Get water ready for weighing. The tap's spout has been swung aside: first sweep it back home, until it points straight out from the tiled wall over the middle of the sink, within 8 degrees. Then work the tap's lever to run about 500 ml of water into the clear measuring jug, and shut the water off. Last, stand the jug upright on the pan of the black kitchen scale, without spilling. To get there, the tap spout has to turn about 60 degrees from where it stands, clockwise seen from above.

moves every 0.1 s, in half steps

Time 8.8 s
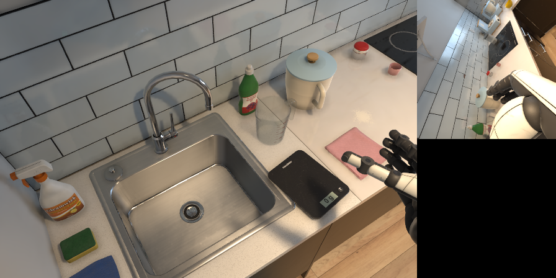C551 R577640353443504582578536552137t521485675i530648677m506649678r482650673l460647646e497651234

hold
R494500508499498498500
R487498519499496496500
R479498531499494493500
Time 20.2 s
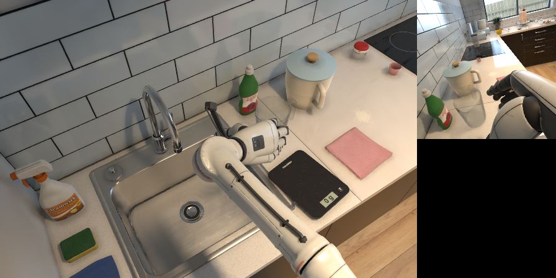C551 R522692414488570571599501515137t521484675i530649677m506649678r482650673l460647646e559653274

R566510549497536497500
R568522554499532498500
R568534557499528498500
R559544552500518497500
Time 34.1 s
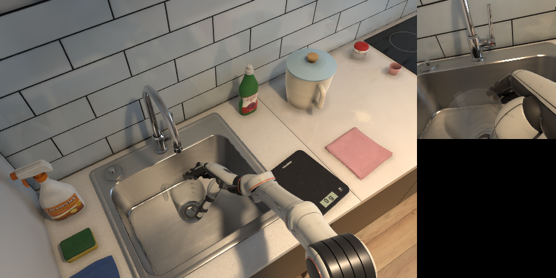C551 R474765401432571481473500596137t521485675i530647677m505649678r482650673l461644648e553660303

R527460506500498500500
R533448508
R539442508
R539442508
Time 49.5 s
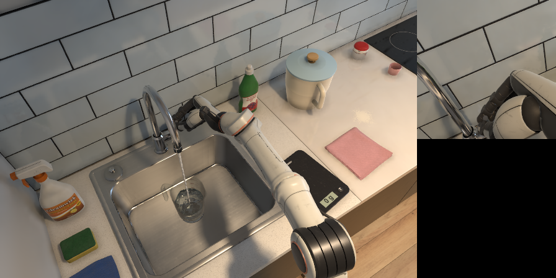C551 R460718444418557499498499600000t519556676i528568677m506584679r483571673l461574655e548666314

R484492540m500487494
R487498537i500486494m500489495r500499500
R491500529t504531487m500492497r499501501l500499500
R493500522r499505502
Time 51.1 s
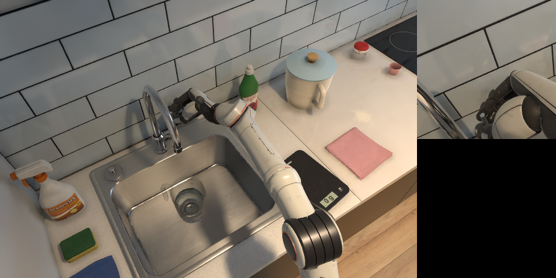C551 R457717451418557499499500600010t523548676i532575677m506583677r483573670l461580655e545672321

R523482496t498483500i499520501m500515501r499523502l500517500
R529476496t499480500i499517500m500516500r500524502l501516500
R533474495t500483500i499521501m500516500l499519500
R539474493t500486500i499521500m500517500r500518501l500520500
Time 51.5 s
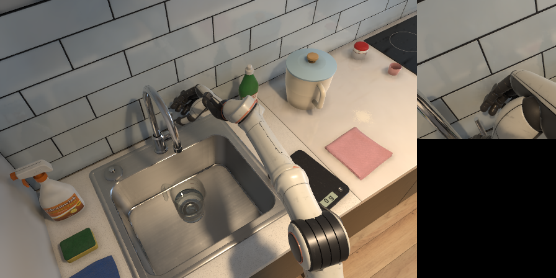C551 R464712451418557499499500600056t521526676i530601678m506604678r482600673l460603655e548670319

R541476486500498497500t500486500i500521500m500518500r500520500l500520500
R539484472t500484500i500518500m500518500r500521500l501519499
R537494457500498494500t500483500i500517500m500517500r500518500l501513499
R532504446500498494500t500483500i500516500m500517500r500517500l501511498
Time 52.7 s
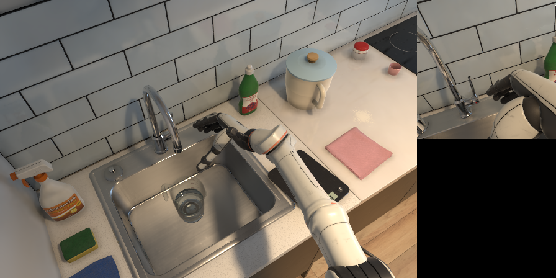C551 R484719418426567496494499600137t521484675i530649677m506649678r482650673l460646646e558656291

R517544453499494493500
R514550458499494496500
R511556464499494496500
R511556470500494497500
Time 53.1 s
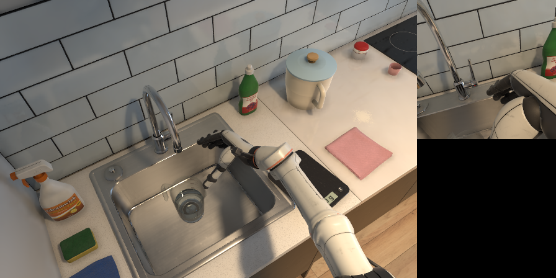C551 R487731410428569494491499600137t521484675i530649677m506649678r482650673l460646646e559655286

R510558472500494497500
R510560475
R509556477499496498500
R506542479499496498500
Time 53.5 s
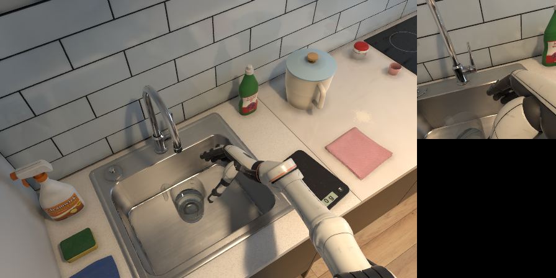C551 R489744404429570491487500599137t521484675i530649677m506649678r482650673l460646646e559655287

R505530485
R502516490500498497500
hold
hold
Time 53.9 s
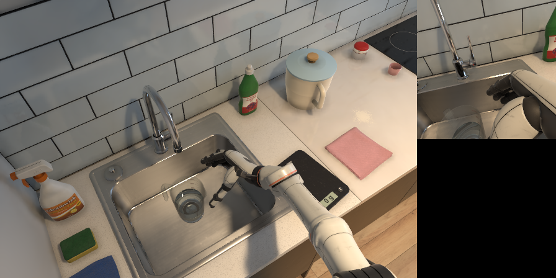C551 R490747403430571490486500599137t521484675i530649677m506649678r482650673l460646646e559655288

hold
hold
hold
R500498500
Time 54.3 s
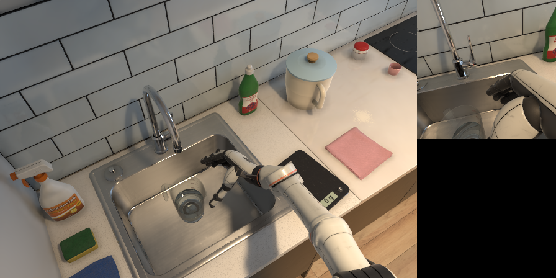C551 R490747403430571490486500599137t521484675i530649677m506649678r482650673l460646646e559655288

hold
R500500500
hold
hold
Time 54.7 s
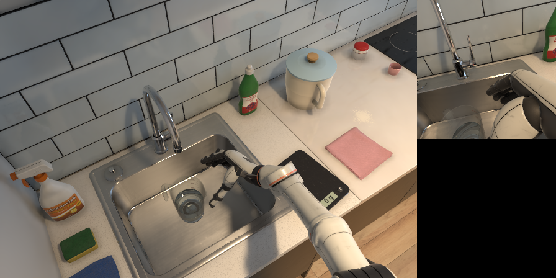C551 R489747403430571490486500599137t521484675i530649677m506649678r482650673l460646646e559655288

hold
hold
hold
hold
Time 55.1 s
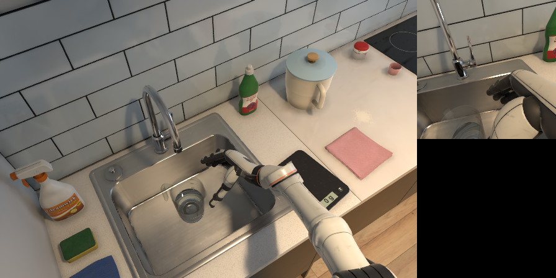C551 R489747403430571490486500599137t521484675i530649677m506649678r482650673l460646646e559655288

hold
hold
hold
hold
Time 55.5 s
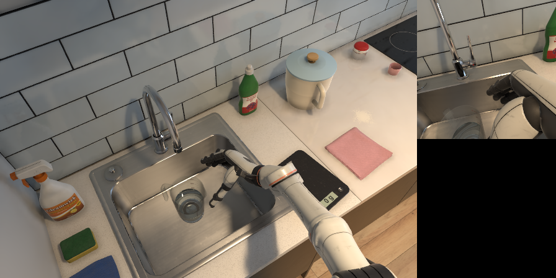C551 R489747403430571490486500599137t521484675i530649677m506649678r482650673l460646646e559655288

hold
hold
hold
hold
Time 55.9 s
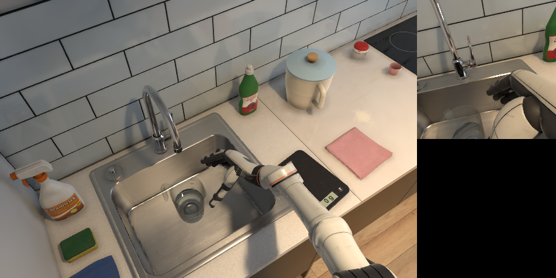C551 R489747403430571490486500599137t521484675i530649677m506649678r482650673l460646646e559655288

hold
hold
hold
hold
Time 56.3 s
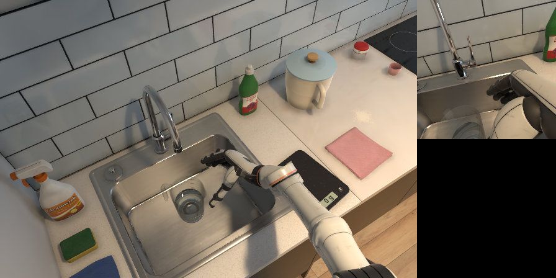C551 R489747403430571490486500599137t521484675i530649677m506649678r482650673l460646646e559655288

hold
hold
hold
hold
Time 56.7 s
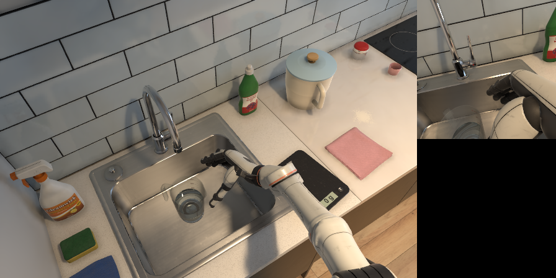C551 R489747403430571490486500599137t521484675i530649677m506649678r482650673l460646646e559655288

hold
hold
R492506497
R482516494
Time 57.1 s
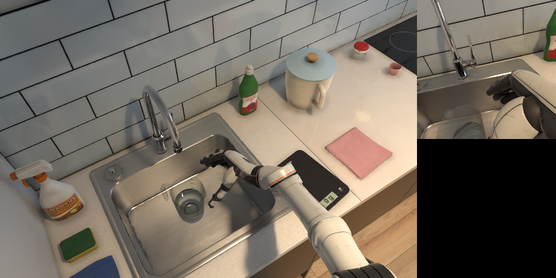C551 R488748403430571490486500599137t521484675i530649677m506649678r482650673l460646646e559655288

R471528494
R465536493
R459542493
R458544491
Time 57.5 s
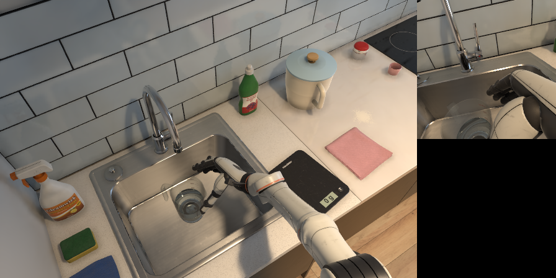C551 R480756402430571490486500599137t521484675i530649677m506649678r482650673l460646646e556656292

R460542490
R465536493
R473524497
R480518496
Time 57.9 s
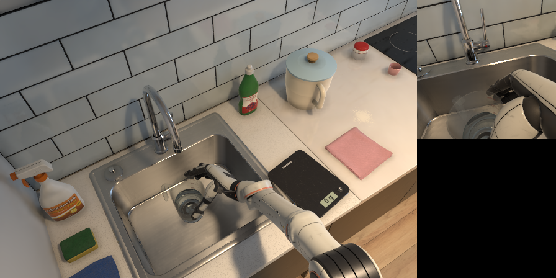C551 R473764400430571490486500599137t521484675i530649677m506649678r482650673l460646646e553658297

hold
R497500497
hold
hold
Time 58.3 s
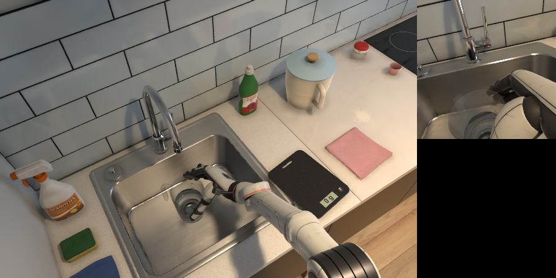C551 R472764400430571490486500599137t521484675i530649677m506649678r482650673l460646646e552658298

R500500500t500503501i500497501l500499501
R496504498t500511502i500492502m500495500r500495499l500496502
R492508497i500492501
R490508498i500496500r500496500l500499500
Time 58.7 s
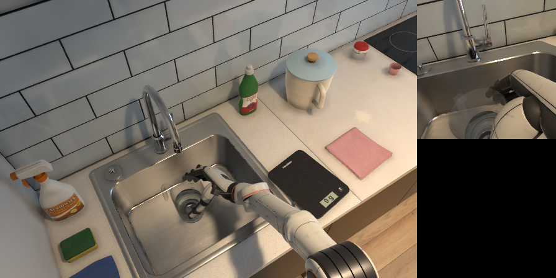C551 R471766400430571490486500599127t521495677i530641678m506645678r482645672l460642648e552659298

R492506497t500503500i500503500m500496500r500494500
R496502498t500503500m500496500
Rm500496500r500495500l500499501
Rt500503500i499500500m500495500r500495500l500494503
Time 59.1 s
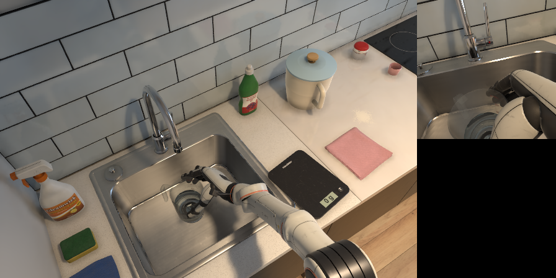C551 R470766400430571490486500599125t522497677i530646678m506640678r482639673l460643648e551659299

Rt500498500r500495500l500501500
Rm500495500r500495500l500502499
Rm500495500r500495500l500502499
Rm500495500r500495500
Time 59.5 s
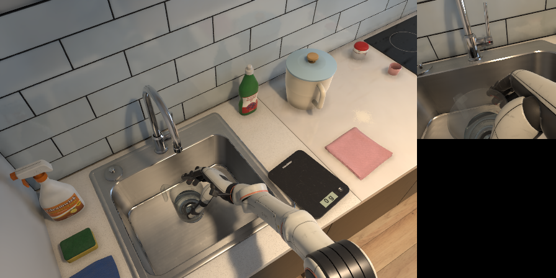C551 R470767400430571490486500599124t522495677i529647677m506633678r482632672l460643648e551659299

Rt500499500m500495500r500495500l500501500
Rm500495500r500495500
Rm500495500r500495500l500499501
Rt500499500m500495500r500495500l501496502
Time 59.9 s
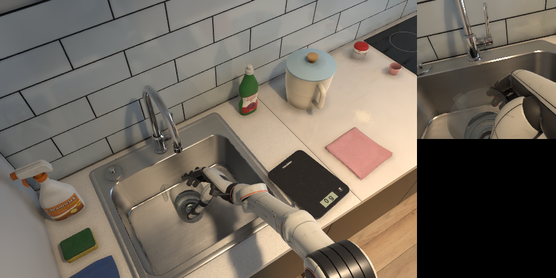C551 R470767400430571490486500599123t521494677i529647677m506628678r482626672l460642649e551659299

Rt500503501i500498501m500499500r500507500l500494503
Rt500514502i500493502m500497500l500493503
Rt500523502i500489503m500495499
Rt501525502i500489503m500493499
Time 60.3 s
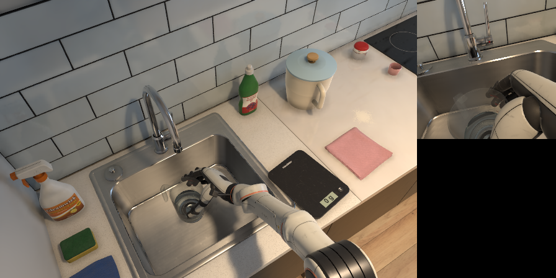C551 R470767400430571490486500599114t521500678i529642679m506628678r482633672l460634652e551659299

Rt501522501i500490502m500490499
Rr500499500l500499501
hold
Rt501522501i500496501m500489499
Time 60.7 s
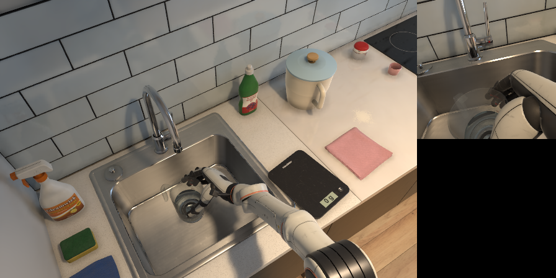C551 R470767400430571490486500599110t521501678i529637680m506628678r482632672l460633653e551659299

hold
R499490498
R499480498
R502462499
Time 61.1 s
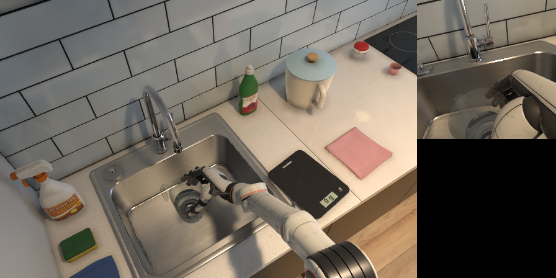C551 R470765400430571490486500599111t520501678i529638680m505628678r482632672l460633653e551659298

R502444499
R509430498500502500500
R516418497
R530412495500506500500
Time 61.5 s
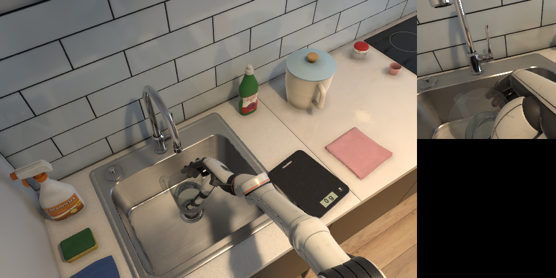C551 R472750400430571491488500599111t520501678i529638680m505628678r482632672l460633653e555656290

R543414494500508500500
R552416492501508502500
R554416492500510500500
R554418492500510500500
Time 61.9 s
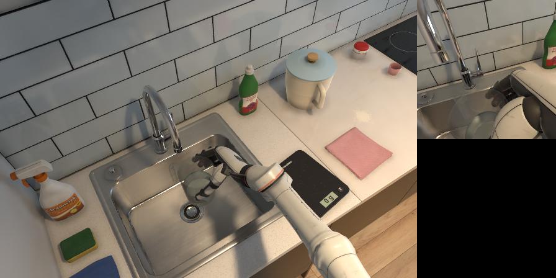C551 R483732399429571497496500600111t520501678i529638680m505628678r482632672l460633653e560653277

R554418492500510500500
R560424493500510500500t504521501i500496501
R567428495500512500500
R575440495499516498500
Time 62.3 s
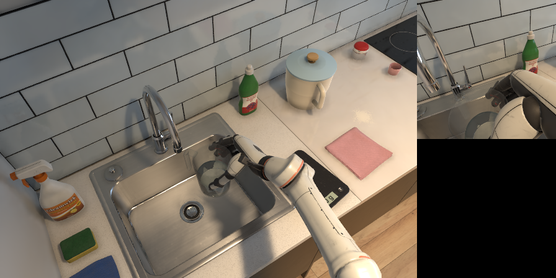C551 R497717398429570504506500600111t521501678i529639680m505628678r482632672l460633653e563653264

R582452497499518498500
R588466498500518500500
R591478498500518500500
R592488499500520500500
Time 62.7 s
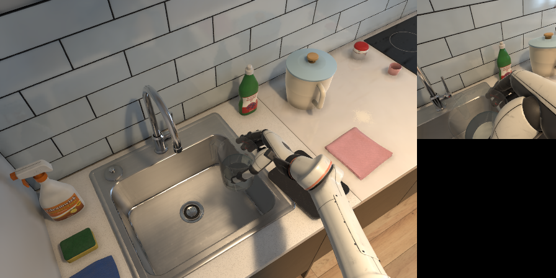C551 R516710399430570515521500598111t521501678i529639680m505628678r482632672l460633653e563654254

R594492501499520498500
R594492501499520498500
R595492500499522498500
R592494499500522500500
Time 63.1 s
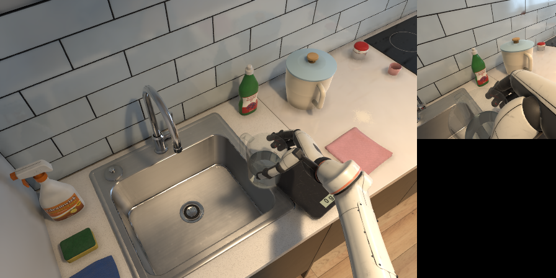C551 R537709399434570526537501593111t521501678i529639680m505628678r482632672l460633653e561655249

R592494499502520499500
R592494499500520497500
R594494501499522498500
R588496500499522498500
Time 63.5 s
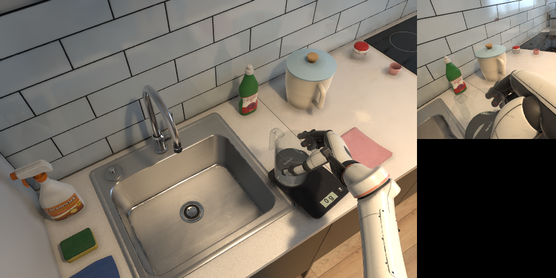C551 R558708400439570536551500586111t521501678i529639680m505628678r482632672l460633653e557656247

R578500501499518498500
R557514501500512497500
R530532501500508497500
R513538499500504500500
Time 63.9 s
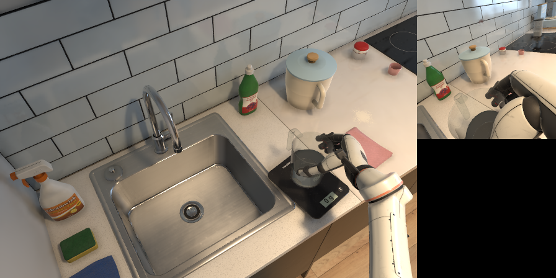C551 R568713401442571541558500581111t521501678i529639680m505628678r482632672l460633653e555656248

R504532499
R502520499t501521501i500496501m501490500
hold
hold
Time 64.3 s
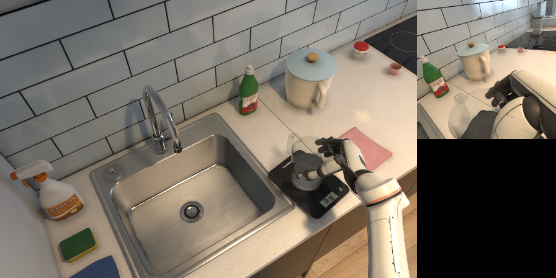C551 R569717401442570541558500581112t520501678i529639679m505628678r482632672l460633653e555656250

hold
R499500498
R499504498
R500508500t504521501i499496501m501489499
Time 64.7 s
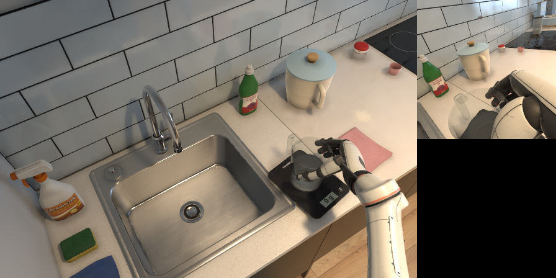C551 R569718401442571541558500581112t520501678i529639679m505628678r482632672l460633653e555656250

R500506500
R500506500
R500508497
R500510497
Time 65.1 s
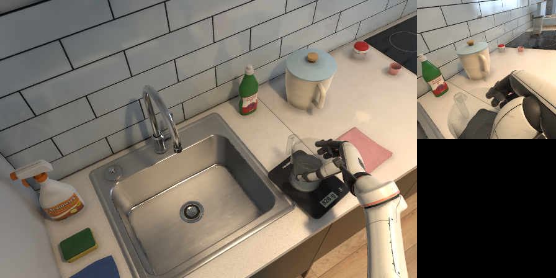C551 R569720401442570542558500581112t523501678i528640679m506628678r482632672l460633653e555655250

R500496500
Rt499521501m500490500
hold
hold
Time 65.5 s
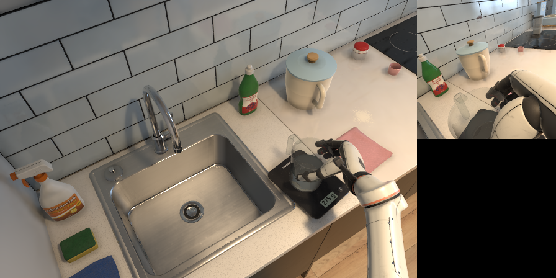C551 R569719401442570541558500581112t521501678i528640679m506628678r482632672l460633653e556655250

R499498498
hold
R497500500t502515501i501497501m500491500
Rt501505500i500499500m500497500
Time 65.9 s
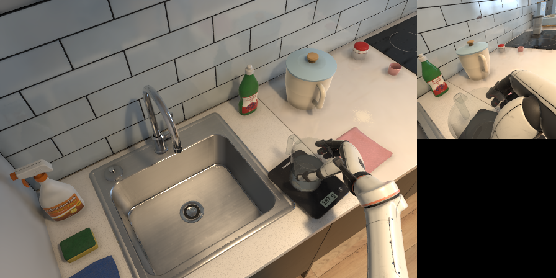C551 R569719401442570541558500581113t520501678i528641679m506628679r482632672l460633653e556655250

Rt500499500i500499500m500501500r500501500
Ri500501500m500502500r500502500l500501499
Rt500499501i500503500m500502500r500503500l500502499
Rt501499501i500502500m500503500r500503500l500503499
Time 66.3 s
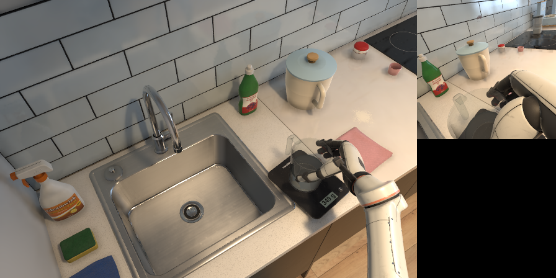C551 R569719401442570541558500581120t520497677i528644678m506630679r482634672l460635652e556655250

Rt501496500i500501500m500507500r500507500l500507497
Rt501489498i501503499m500517500r500514500l500511495
Rt502487497i502504499m500516500r500513500
Rt502489497i502504499m500510499l499507496
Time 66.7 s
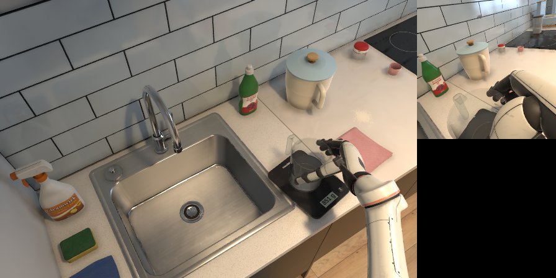C551 R569719401442570541558500581137t521484675i529647677m506648679r482649673l461644648e556655250

Rt501496499i502504499
Rt500501500l500503498
R499498498
R503488497i500499500
